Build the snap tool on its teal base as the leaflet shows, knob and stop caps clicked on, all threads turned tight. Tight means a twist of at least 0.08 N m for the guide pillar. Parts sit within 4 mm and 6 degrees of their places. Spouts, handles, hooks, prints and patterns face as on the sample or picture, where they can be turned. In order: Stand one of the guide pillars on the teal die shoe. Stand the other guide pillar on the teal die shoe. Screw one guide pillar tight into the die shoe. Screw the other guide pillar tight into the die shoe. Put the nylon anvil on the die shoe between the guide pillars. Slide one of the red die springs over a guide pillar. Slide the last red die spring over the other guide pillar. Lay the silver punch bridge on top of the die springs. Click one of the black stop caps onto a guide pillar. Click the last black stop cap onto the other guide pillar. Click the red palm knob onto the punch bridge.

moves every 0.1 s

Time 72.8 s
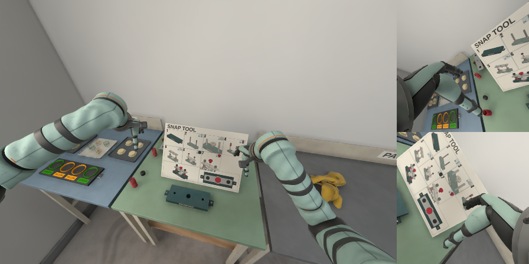C538 R544604336500600500486500599081t513490603i518589604m503590605e592609280 L443584350500600500515500401081t513510603i518411604m503410605e391561281

R500498499 L500498499
R501495503500498500500
R503490510501495500500
R505483520502492500500
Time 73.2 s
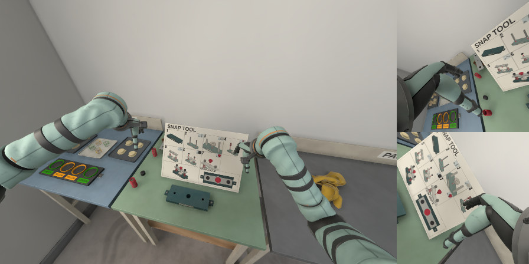C538 R545601339500600500481499598081t513490603i518589604m503590605e592608282 L443584350500600500515500401081t513510603i518411604m503410605e391561281

R507478530502488500500
R510476536502486500500e490487521
R512476539502485500500e488486522
R515480541501485501500e488483523 L500499498
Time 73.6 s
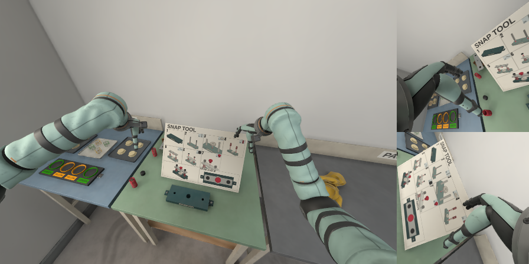C538 R549592356499600502460498592081t513490603i518589604m503590605e589601291 L443584350500600500515500401081t513510603i518411604m503410605e391561281

R518485542499485502500e488481523
R520493542499486501500e487479522
R521501543498487501500e487478521
R520508543499489500500e486477521
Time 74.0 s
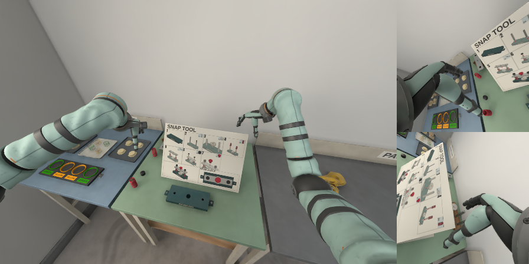C538 R558590375496600497441500581081t513490603i518589604m503590605e584592300 L443584349500600500515500401081t513510603i518411604m503410605e391561281

R518513542500491499500
R516514539502493498500
R514515536503494498500
R511513528503496498500
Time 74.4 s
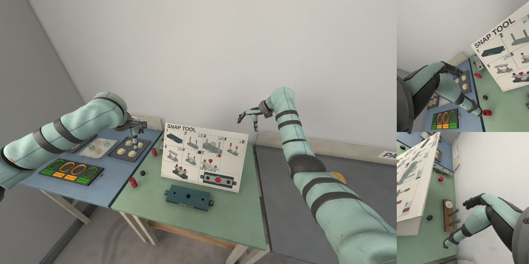C538 R565597392498600498433500574081t513490603i518589604m503590605e579579308 L443584349500600500515500401081t513510603i518411604m503410605e391561281

R508510518503497497500
R504505509
R501501502
hold
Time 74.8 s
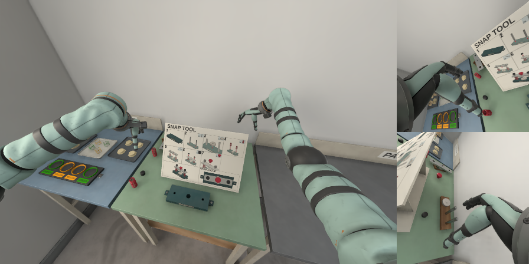C538 R567600397500600500431500573081t513490603i518589604m503590605e577573311 L443584349500600500515500401081t513510603i518411604m503410605e391561281

hold
hold
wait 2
R499497497
R499496496
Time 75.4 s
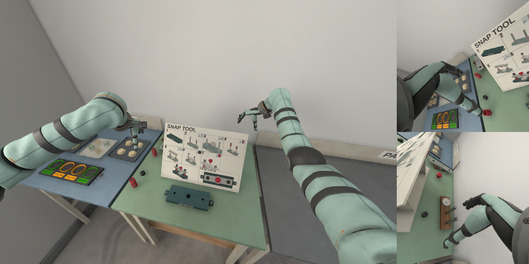C538 R567599396500600500431500573081t513490603i518589604m503590605e577573311 L443584349500600500515500401081t513510603i518411604m503410605e391561281

hold
R500498498
hold
R500498497
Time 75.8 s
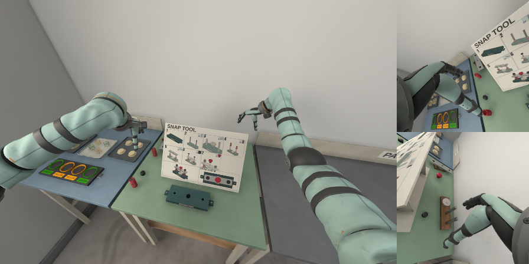C538 R567599396500600500431500573081t513490603i518589604m503590605e578573311 L443584349500600500515500401081t513510603i518411604m503410605e391561281

R504494492500499500500
R510489485500497500500
R518483476500496500500
R523478468500495501500
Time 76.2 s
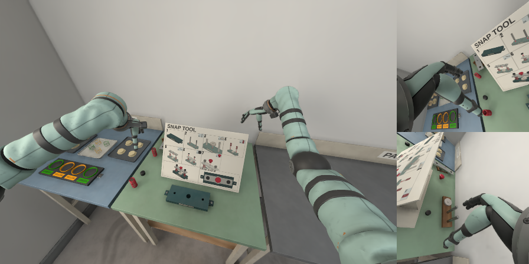C538 R572595390500600501429500570081t513490603i518589604m503590605e582577308 L443584349500600500514500401081t513510603i518411604m503410605e391561281

R526475464499493500500
R528474463499492500500
R528474463499492500500
R528474464499493500500
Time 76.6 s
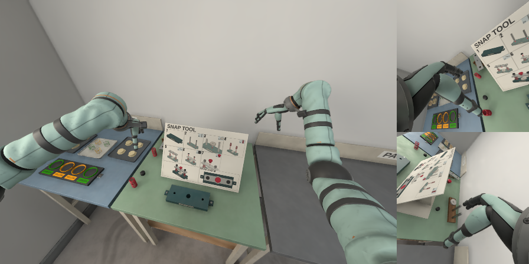C538 R583585375500600501421500562081t513490603i518589604m503590605e593580302 L443584349500600500515500401081t513510603i518411604m503410605e390561281

R526474465499493500500
R524476468499493501500
R519482475499494501500e526485484
R512488483499496500500
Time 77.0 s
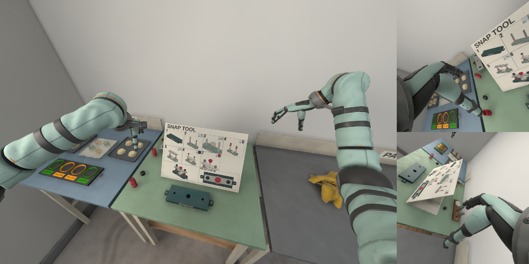C538 R593576362500600501416500554081t513490603i518589604m503590605e606575294 L443584350500600500515500401081t513510603i518411604m503410605e390561281

R505493490
hold
R499498499
hold
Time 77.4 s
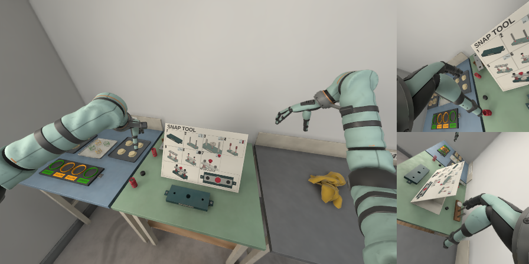C538 R595575360500600500415500553081t513490603i518589604m503590605e609574293 L443584350500600500515500401081t513510603i518411604m503410605e390562281

hold
B499498505
B496494513
B492490523
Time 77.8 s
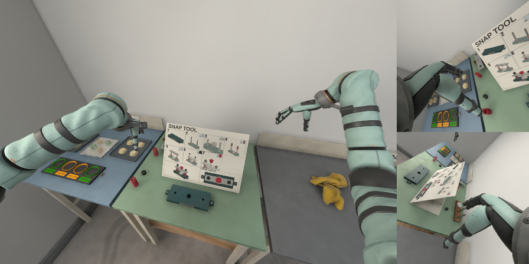C538 R595574360500600500415500553081t513490603i518589604m503590605e609573292 L443585349500600500515500401081t513510603i518411604m503410605e391561280

B489486533
B487482543
B484478551
B482475558
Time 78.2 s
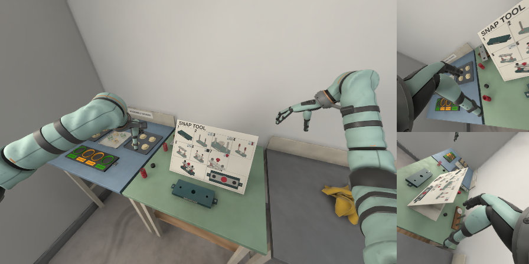C538 R595574360500600500415500553081t513490603i518589604m503590605e609574292 L443584349500600500514500401081t513510603i518411604m503410605e391561281

B481472565
B479469571
B478467574
B477466577
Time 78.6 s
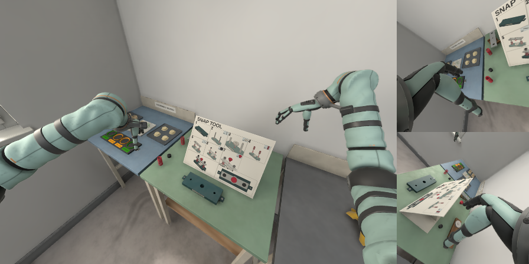C538 R595574360500600500415500553081t513490603i518589604m503590605e609573293 L443584350500600500515500401081t513510603i518411604m503410605e391562281

B477466578
B477466578
B477467576
B478468574
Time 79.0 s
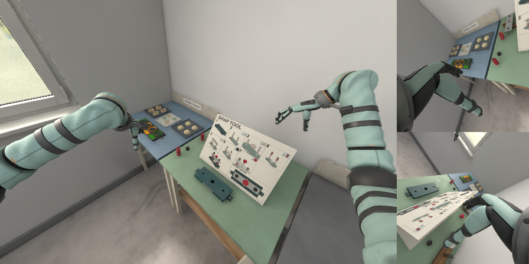C538 R595575360500600500415500553081t513490603i518589604m503590605e609573293 L443584350500600500515500401081t513510603i518411604m503410605e390562281

B479469570
B481472565
B483475558
B484478550
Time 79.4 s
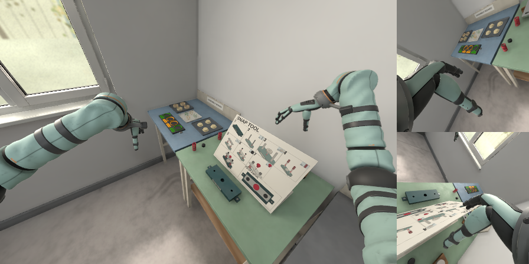C538 R595575360500600500415500553081t513490603i518589604m503590605e608573293 L443584350500600500515500401081t513510603i518411604m503410605e390562282

B487482542
B490486533
B493490524
B496494513
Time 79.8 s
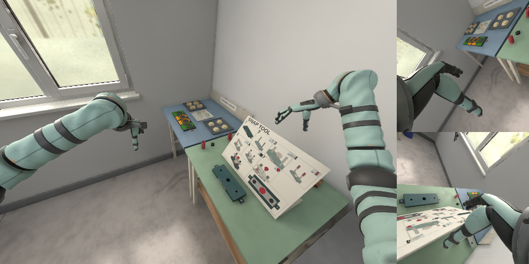C538 R595575360500600500415500553081t513490603i518589604m503590605e608573293 L443584350500600500515500401081t513510603i518411604m503410605e390562281

hold
hold
hold
hold
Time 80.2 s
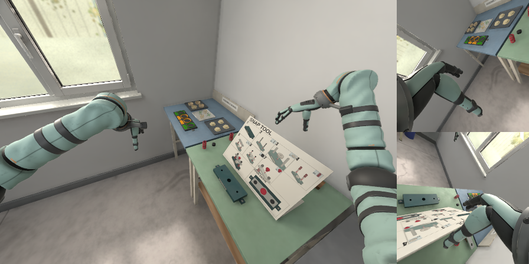C538 R595575360500600500415500553081t513490603i518589604m503590605e609573293 L443584350500600500515500401081t513510603i518411604m503410605e391562281

hold
R508504496500504500500t500501501i500499501m500498500
R516511495500508500500t500507501i500493501m500493500
R524518494500512500500t500511501i500488501m500488500
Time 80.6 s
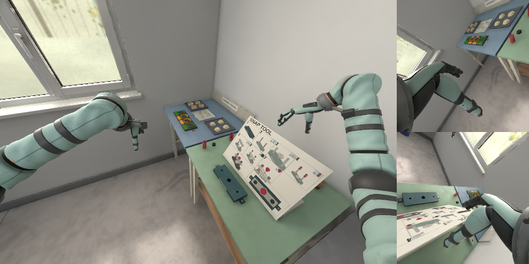C538 R599577359500600500418500558081t513492604i518586605m503587605e610576291 L443584350500600500514500401081t513510603i518411604m503410605e390562281

R532525493500516500500t500514501i500490500m500488500
R536528492500518500500t500512500i500494499m500488500e501525485
R537528492501518499500t500512500i500493499m500488500e499524486
R536529492500519499500t500512500i500490500m500488500e498521486
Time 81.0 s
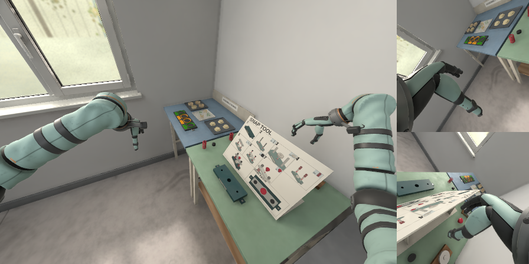C538 R614590356499600500436499577053t513507605i518574606m503572605e611586283 L443584350500600500514500401081t513510603i518411604m503410605e390561281

R537529492500519499500t500511500i500489500m500489500e498519487
R537529493500519499500t500504500i500490500m500495500e498516489
R537529493500519499500t500503500i500495500m500496500e498514490
R539527493500519499500t500503499i500497499
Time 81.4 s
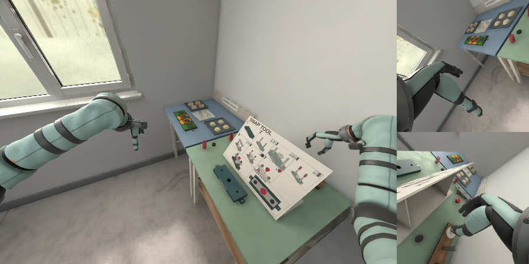C538 R631604354499600500461500592033t513516605i518562606m504562605e611593278 L443584350500600500515500401081t513510603i518411604m503410605e390562281

R540527494500519499500t501514497i500492498m500494499
R541526494500519499500t500502500i500497500m500499500
R540525494500519498500t500498501i500501501m500501500
R537524495500518498500i500504501
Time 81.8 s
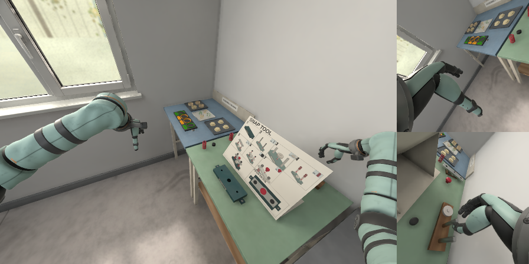C538 R650617351499600500489500599025t513521604i518558605m504559605e612595274 L443584350500600500515500401081t513510603i518411604m503410605e390562281

R532524496500516499500
R520520497501513499500
R509514498501509499500t500499500
R502508499500504499500
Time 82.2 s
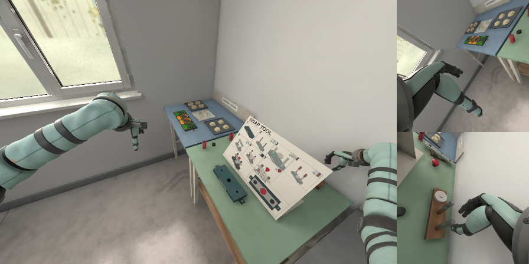C538 R660626350499600500509500600029t513519605i518561606m503561605e612595273 L443584350500600500515500401081t513510603i518411604m503410605e390562281

R499503500500501499500
R499500499
hold
hold
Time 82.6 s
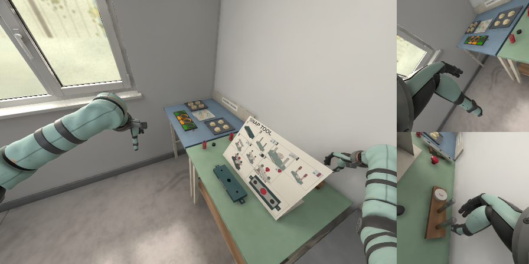C538 R660628350500600500510500600030t513518605i518561606m503561605e612595273 L443584350500600500515500401081t513510603i518411604m503410605e390562281

hold
hold
hold
R498497500
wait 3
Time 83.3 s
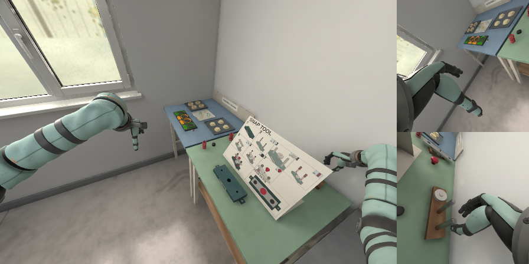C538 R660628350500600500510500600030t513518605i518561606m503561605e612595273 L443584350500600500515500401081t513510603i518411604m503410605e390562281

R499505499
R499512500
R499516500
R498516500
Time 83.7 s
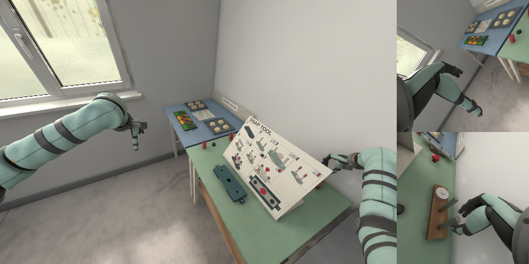C538 R660633351500600500510500600030t513518605i518561606m503561605e611596273 L443584350500600500515500401081t513510603i518411604m503410605e390562281

R498513499
R499510498
R499505498
hold
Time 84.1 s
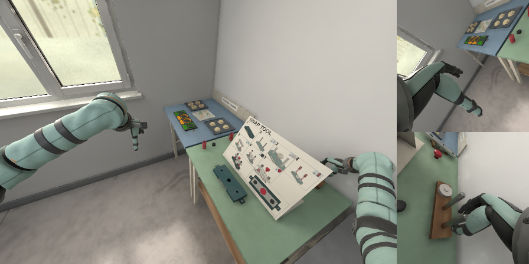C538 R659638350500600500510500600030t513518605i518561605m503561605e611597273 L443584350500600500515500401081t513510603i518411604m503410605e390562281

hold
Rt500504500i500497500m500497500
Rt500509500i500491500m500492500
Rt500510500i500490500m500490500
Rt500505499i500497499m500499500
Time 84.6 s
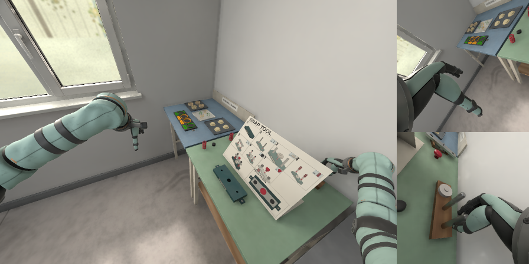C538 R659638350500600500510500600016t513525605i518554606m503554605e611597273 L443584350500600500515500401081t513510603i518411604m503410605e390562281

Rt500501500i500497500m500498500
Rt500502500i500497500m500498500
Rt500504499i500496499m500497499
Rt501509497i500494498m500497499
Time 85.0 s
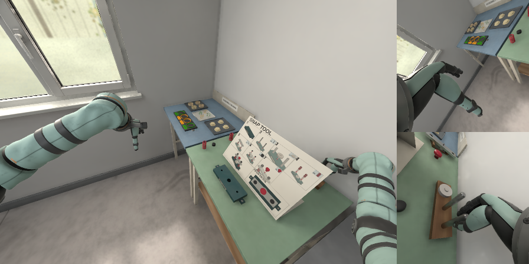C538 R659638351500600500510500600012t513527605i518551605m503552605e611597273 L443584350500600500515500401081t513510603i518411604m503410605e390562281

hold
Rt500506498i500496498
Rt500506498i499495498m500498499
hold
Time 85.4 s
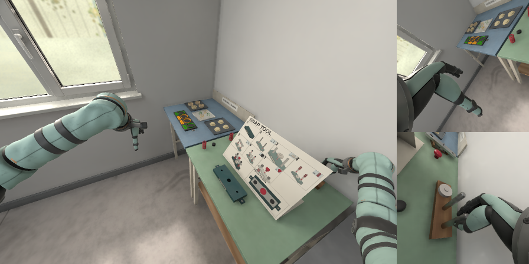C538 R659638350500600500510500600010t513528604i518550605m503551605e611597273 L443584350500600500515500401081t513510603i518411604m503410605e390562281

Rt501507498m500497499
R499496499
R499488499t501508498
R499479499
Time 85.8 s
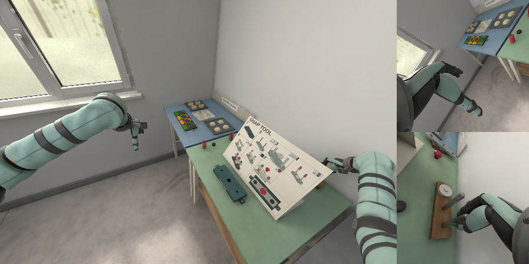C538 R659637351500600500510500600010t513528604i517550605m503551605e611597273 L443584350500600500515500401081t513510603i518411604m503410605e390562281

R495470499501499499500i500494499
R489462500501498497500t501509498
R483456502501497496500t501510497i500493498m500497499e498502502
R478451503501497496500i500493497m500496498e497500505
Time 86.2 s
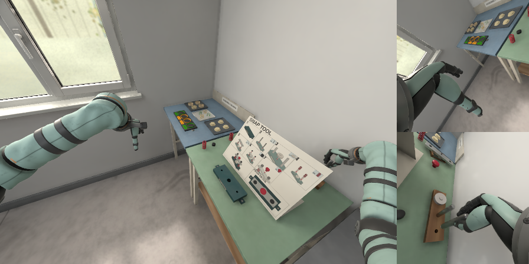C538 R655621351504600501507498600009t513529604i518550605m503551605e611597272 L443584350500600500515500401081t513510603i518411604m503410605e390562281

R476450503501498496500t501511496i500491497m501495498
R475449503501498496500i499492497
R473450503501498497500
R472451503501498498500
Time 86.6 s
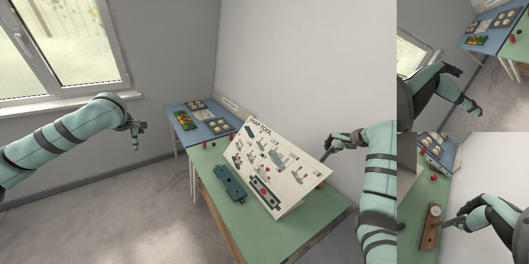C538 R645600353511599503504497600009t513529604i518549605m504551605e611595275 L443584350500600500515500401081t513510603i518411604m503410605e390562281

R470453503501498499500
R468454504501498500500e498484518
R465456504500498502500e496482520
R461460504499498504500
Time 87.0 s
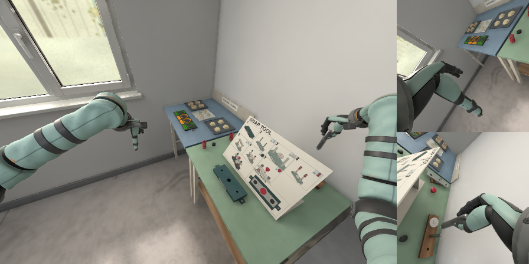C538 R631581356511599504501496600009t513529604i517549605m504550605e611588281 L443584350500600500515500401081t513510603i518411604m503410605e390562281

R457466504498497506500
R454472504498497508500
R451482505498496509500
R448491505497496509500e492494512
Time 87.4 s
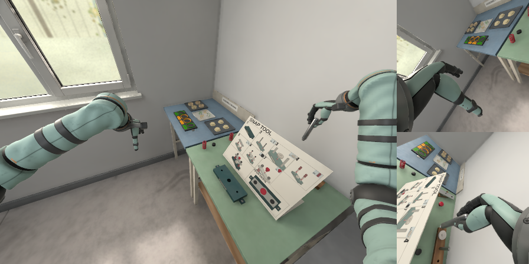C538 R611570358501600501497499600009t513529604i517549605m504550605e611581287 L443584350500600500515500401081t513510603i518411604m503410605e390562281

R447500504497495508500e488502512
R447507504498494507500e485508511
R448513504499494505500e482512510
R449516504499494503500e479515509
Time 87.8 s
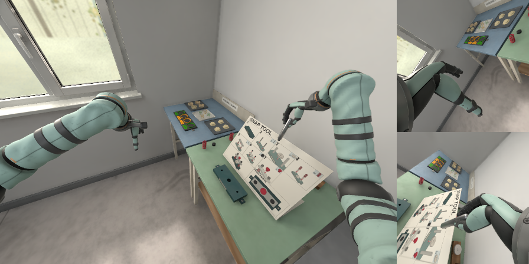C538 R588574361492600498489501599009t513529604i517549605m504550605e605584291 L443584350500600500515500401081t513510603i518411604m503410605e390562281

R450520504500493502500e476518509
R451523504501493500500e474521508
R453525503501493499500e472522506
R455526503501493499500e470522503
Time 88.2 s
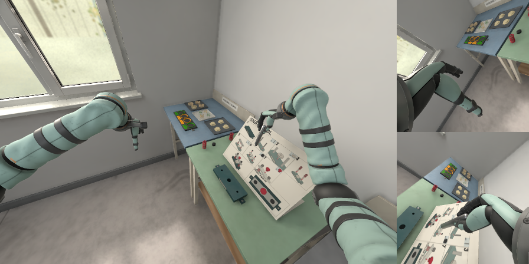C538 R567584363493600497479501598009t513529604i517549605m504550605e594592294 L443584349500600500515500401081t513510603i518411604m503410605e391561281

R457529503501493498500
R459532502502493497500
R462535502503493498500
R465538502503494498500
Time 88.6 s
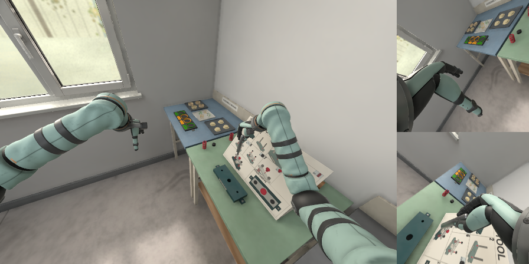C538 R549600365497600499469500595009t513529604i517549605m504550605e583602293 L443584350500600500515500401081t513510603i518411604m503410605e391562281

R469542502502494498500
R474544501502495498500
R481544501502496499500
R488543500501497499500
